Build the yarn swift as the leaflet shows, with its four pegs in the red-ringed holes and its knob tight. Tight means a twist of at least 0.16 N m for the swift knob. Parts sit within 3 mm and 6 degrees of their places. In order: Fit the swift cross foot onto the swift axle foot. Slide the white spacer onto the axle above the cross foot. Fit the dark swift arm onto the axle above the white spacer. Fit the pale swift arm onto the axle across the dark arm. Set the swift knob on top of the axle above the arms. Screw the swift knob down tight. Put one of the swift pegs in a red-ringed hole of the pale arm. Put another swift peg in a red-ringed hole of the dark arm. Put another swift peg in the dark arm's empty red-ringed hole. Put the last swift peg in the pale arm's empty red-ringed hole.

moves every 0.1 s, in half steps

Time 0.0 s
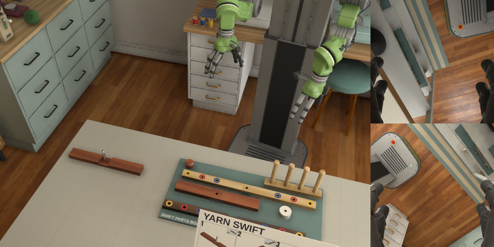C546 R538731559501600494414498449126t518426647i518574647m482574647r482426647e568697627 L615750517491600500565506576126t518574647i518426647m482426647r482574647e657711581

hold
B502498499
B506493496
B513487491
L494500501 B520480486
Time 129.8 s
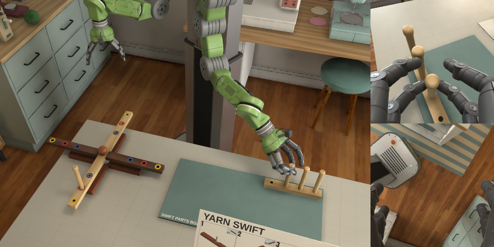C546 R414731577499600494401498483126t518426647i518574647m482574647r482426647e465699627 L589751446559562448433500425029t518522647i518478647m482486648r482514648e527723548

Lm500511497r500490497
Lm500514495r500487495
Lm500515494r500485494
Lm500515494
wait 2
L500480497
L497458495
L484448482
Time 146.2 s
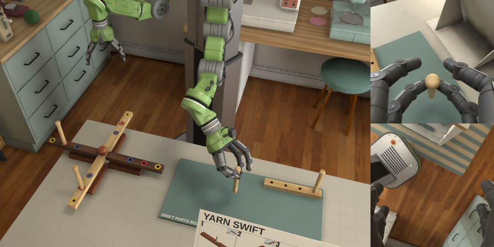C546 R414731577499600494401498483126t518426647i518574647m482574647r482426647e466699627 L537731427552563442425500433029t518522647i518478647m482487648r482513648e522718532

L373492514500520500500
L372494518502520501500
L374496523502522501500
L376498527502524501500
L378502531502528501500
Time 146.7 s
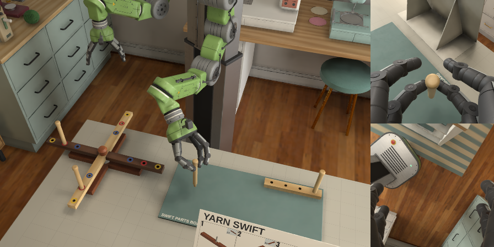C546 R414731577499600494401498483126t518426647i518574647m482574647r482426647e466699627 L504729433540563434415500448029t518522647i518478647m482487648r482513648e517717533

L380504538502532501500
L383506546500536500500
L390506557500540500500
L399508564502546501500e518514538
L413508573502552501500
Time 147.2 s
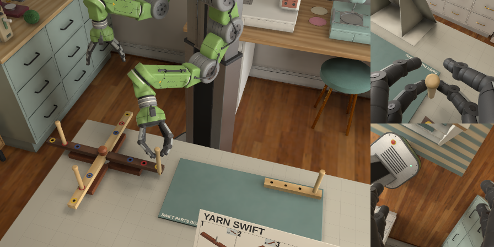C546 R414731577499600494401498483126t518426647i518574647m482574647r482426647e466699627 L474729446517563424403500477029t518522647i518478647m482487648r482513648e516718540

L427512577502554501500
L448518574500552500500
L463528566500546500500
L481538544502532501500
L492540519502518501500
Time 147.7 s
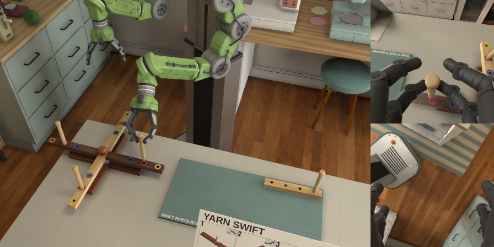C546 R415731577499600494401498483126t518426647i518574647m482574647r482426647e465699627 L460733463488563423401500515029t518522647i518478647m482487648r482513648e528721550

L497530503
L498514499
hold
hold
hold
hold
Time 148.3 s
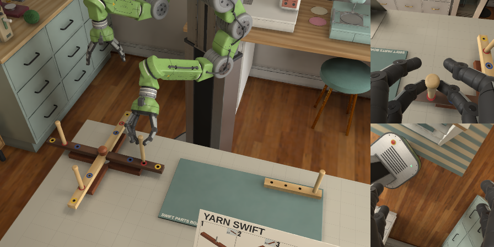C546 R414731577499600494401498483126t518426647i518574647m482574647r482426647e465699627 L459737465484563424402499520029t518522647i518478647m482487648r482513648e530721552

hold
L501502493
hold
hold
hold
L498506496
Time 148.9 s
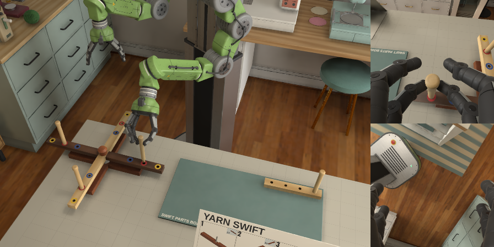C546 R414731577499600494401498483126t518426647i518574647m482574647r482426647e465699627 L460737465484563424402499520029t518522647i518478647m482487648r482513648e530721551

L497508495501500498500
L497512495
L498514496
L500516497
L500514497
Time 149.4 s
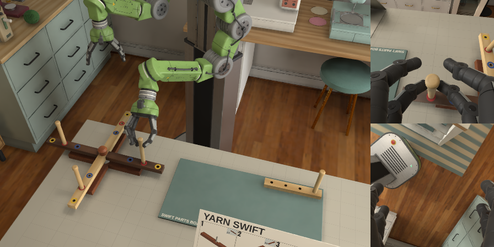C546 R414731577499600494401498483126t518426647i518574647m482574647r482426647e465699627 L459739465484564424402500520029t518522647i518478647m482487648r482513648e530722551

hold
hold
hold
L503510497
L503516497
L501520498
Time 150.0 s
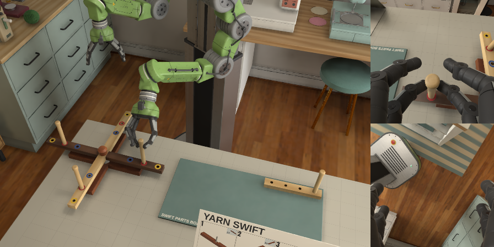C546 R414731577499600494401498483126t518426647i518574647m482574647r482426647e465699627 L459741465484564424402500520029t518522647i518478647m482487648r482513648e531722552

L500518497
L500514497
hold
hold
hold
Lm500492500r500508500
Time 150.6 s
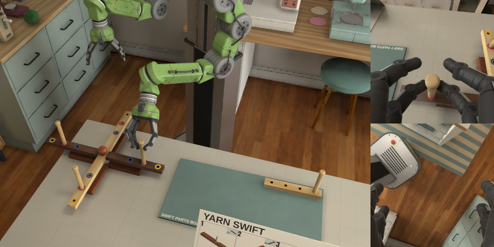C546 R414731577499600494401498483126t518426647i518574647m482574647r482426647e465699627 L459743465484564424402500520029t518522647i518478647m482487648r482513648e531722552

Lm500493499r500507499
hold
Lm500492499r500508499
Lm500495500r500505500
Lm500497500r500503500
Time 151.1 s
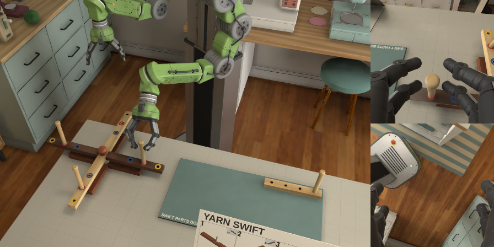C546 R414731577499600494401498483126t518426647i518574647m482574647r482426647e465699627 L459743465484564424402500520029t518522647i518478647m482478647r482523647e531722552

hold
hold
hold
L503486513r500499500
L505468528
